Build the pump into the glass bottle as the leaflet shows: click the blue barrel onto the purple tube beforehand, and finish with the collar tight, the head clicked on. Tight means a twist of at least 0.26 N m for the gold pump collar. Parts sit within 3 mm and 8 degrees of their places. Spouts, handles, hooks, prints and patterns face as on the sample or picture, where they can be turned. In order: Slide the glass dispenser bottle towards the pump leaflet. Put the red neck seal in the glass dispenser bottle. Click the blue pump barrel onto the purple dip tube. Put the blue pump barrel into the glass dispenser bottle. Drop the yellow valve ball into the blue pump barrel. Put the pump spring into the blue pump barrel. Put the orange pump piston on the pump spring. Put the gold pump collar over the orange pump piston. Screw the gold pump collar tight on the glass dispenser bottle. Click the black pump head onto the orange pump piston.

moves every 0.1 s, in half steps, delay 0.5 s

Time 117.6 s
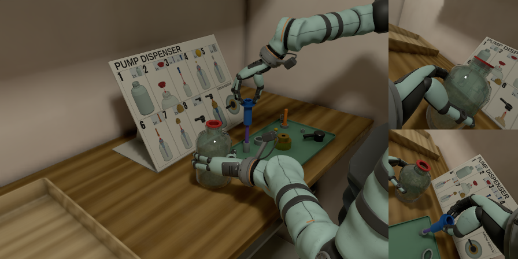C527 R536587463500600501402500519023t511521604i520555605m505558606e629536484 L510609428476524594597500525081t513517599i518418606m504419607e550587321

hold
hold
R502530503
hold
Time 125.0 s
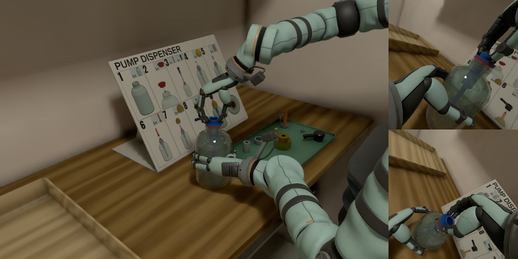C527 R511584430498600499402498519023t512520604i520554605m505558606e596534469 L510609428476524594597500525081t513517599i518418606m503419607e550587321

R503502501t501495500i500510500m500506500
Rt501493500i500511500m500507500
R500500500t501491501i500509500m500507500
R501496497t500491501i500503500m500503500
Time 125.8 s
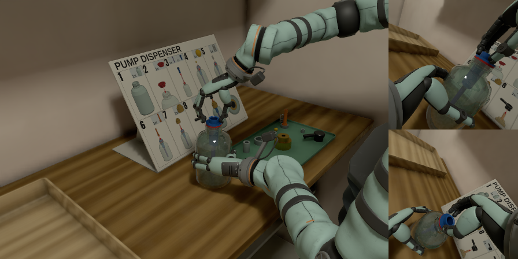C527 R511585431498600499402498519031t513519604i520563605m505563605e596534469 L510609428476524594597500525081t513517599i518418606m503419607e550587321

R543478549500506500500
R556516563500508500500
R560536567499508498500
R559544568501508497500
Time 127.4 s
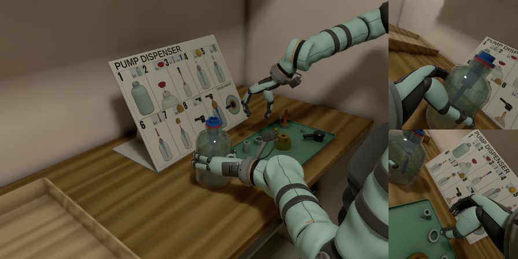C527 R549603475499600499407499535038t513513605i520565605m505565605e640537485 L510609428476524594597500525081t513517599i518418606m504419607e550588321

R534526536500504500500
R521514521500504500500
R508504507
hold
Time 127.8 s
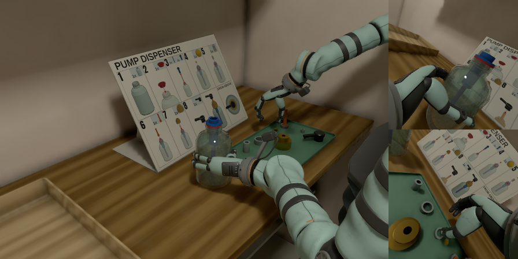C527 R561614489499600500409499541038t513513605i520565605m505565605e648537485 L510609428476524594597500525081t513517599i518418606m503419607e550587321

hold
R499496498
hold
R501500497t500506500i500495500m500495500
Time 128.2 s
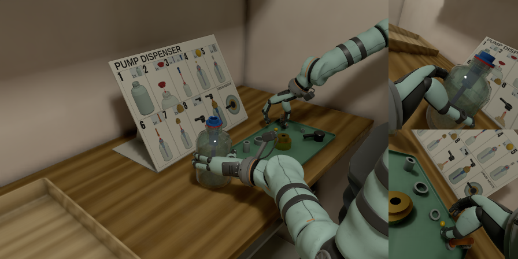C527 R566619495499600500410500543038t513513605i520565605m505565605e651537484 L511609428476524594597500525081t513517599i518418606m504419607e550587321

R498506497t500511500i500489500m500489500
R498514497t500512500i500488500m500488500
R499522498t500512500i500489500m500489500
R499522498t500503499i500498499m500499499
R501516497t500500499i500498500m500499500
R501508497t500503500i500498500m500498500
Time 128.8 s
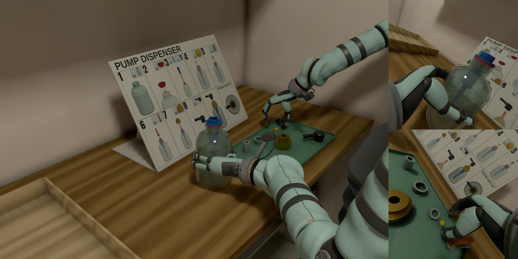C527 R566619495500600500410500543037t513514605i520564605m505564605e651538484 L510609428476524594597500525081t513517599i518418606m504419607e550587321

Rt500504500m500497500
Rt501508498i499496499m500496499
Rt501511496i499495498m500495498
hold
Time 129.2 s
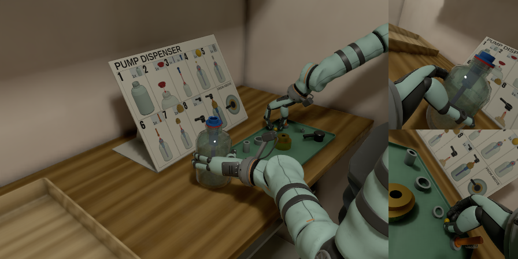C527 R566624495500600500410500543012t513527604i520552605m505552605e650542483 L510609428476524594597500525081t513517599i518418606m504419607e550587321

Rt501508498i499495499
Ri499496499
hold
hold
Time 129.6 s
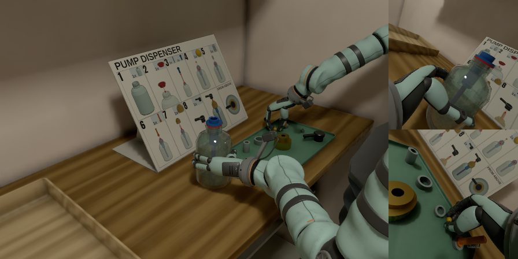C527 R566624495500600500410500543009t513528604i520550605m505550605e650542483 L511609428476524594597500525081t513517599i518418606m503419607e550587321

hold
R502488499
R501472497
R491448489500498500500
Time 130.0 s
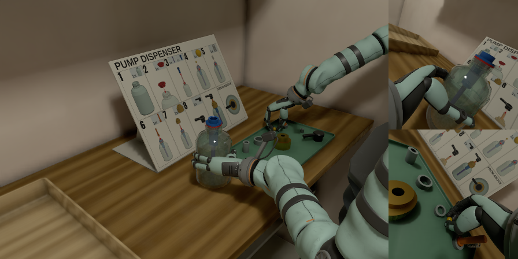C527 R566625495499600500410499543006t513530604i520549605m505549604e649542483 L510609428476524594597500525081t513517599i518418606m504419607e550587321

R482432476
R466436455500496500500
R448446435500492500500
R441452428500490500500e452494504
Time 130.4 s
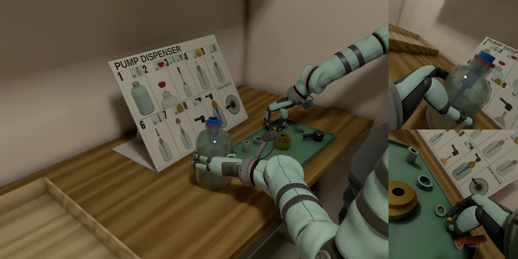C527 R566623495500600500410500543006t513530604i520549605m505549604e650540483 L510609428476524594597500525081t513517599i518418606m504419607e550587321

R439452428500492500500
R438452427500492500500
R440454426500492500500
R443452427500492500500
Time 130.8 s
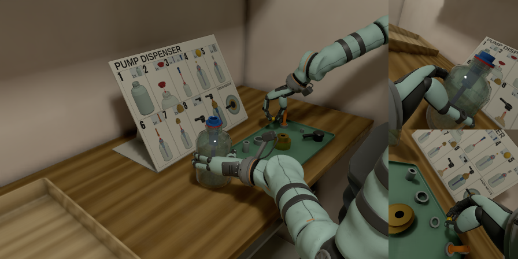C527 R561612490499600500409499542006t513530604i520549605m505549604e649536485 L511609428476524594597500525081t513517599i518418606m504419607e550587321

R441452428500492500500
R441452428498490501500
R441452428498490501500e425484485
R441454428500492500500e422484479
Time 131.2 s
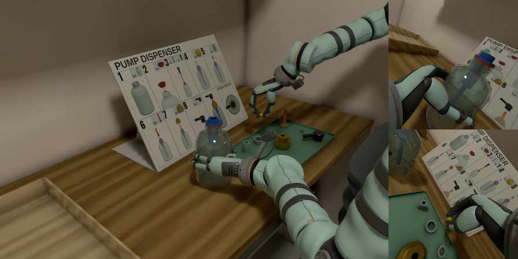C527 R546601472500600500406499535006t513530604i520549605m505549604e635536485 L510609428476524594597500525081t513517599i518418606m504419607e550587321

R441454428500492500500
R441452428500492500500
R442456429501492502500t500508498
R447468434499492503500
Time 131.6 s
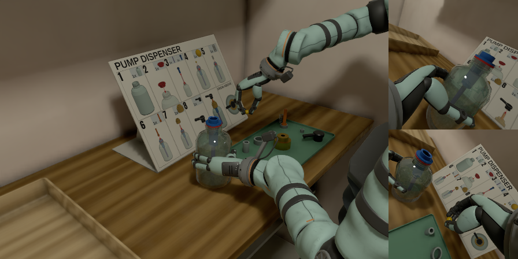C527 R535592459500600500404500529006t513530604i520549605m505549604e624535483 L510609428476524594597500525081t513517599i518418606m504419607e550587321

R456484442498492501500
R473504465
R490518487
R501512497
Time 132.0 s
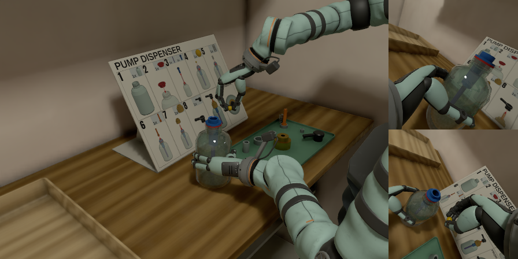C527 R519581441500600500403500522006t513530604i520549605m505549604e603531475 L510609428476524594597500525081t513517599i518418606m504419607e550587321

R503502501501500502500t500506498
R503498501i500497499
hold
hold
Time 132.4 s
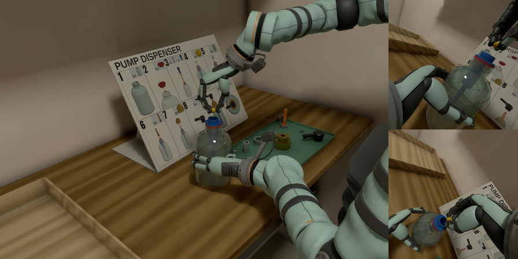C527 R511579431500600500402500518006t512530604i520549605m505549604e595531470 L510609428476524594597500525081t513517599i518418606m504419607e550587321

R504498500
R507500501
Lm501507500
hold
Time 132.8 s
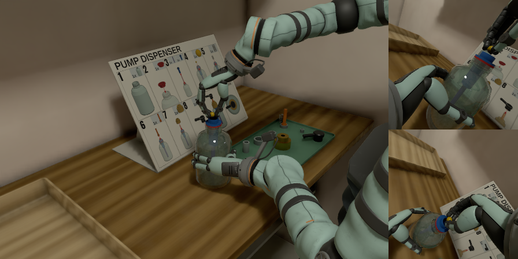C527 R511581431499600500402499518006t512530604i520549605m505549604e595532469 L510609428476524594597500525081t513517599i518418606m504419607e550587321

hold
R502498499t500504499i500498500m500498500
Rt500500501i500499500m500499500
Rt500499500i500501500m500501500
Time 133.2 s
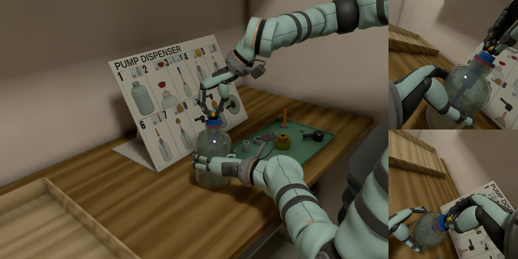C527 R512581431499600500402499518006t512530604i520549605m505549604e596532469 L510609428476524594597500525081t513517599i518418606m504419607e550587321

Rt500498500i500502500m500502500
R502498499t500498499i500503499m500503499
Rt500497500i500503500m500503500
Rt500491500i500509500m500509500
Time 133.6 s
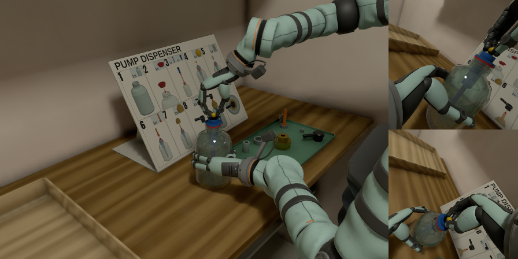C527 R512581431499600500402499518007t512530604i521549605m505549605e596532469 L510609428476524594597499525081t513517599i518418606m504419607e550587321

Rt501486500i500514501m500514501
Rt501487500
hold
Ri499503500m500503500
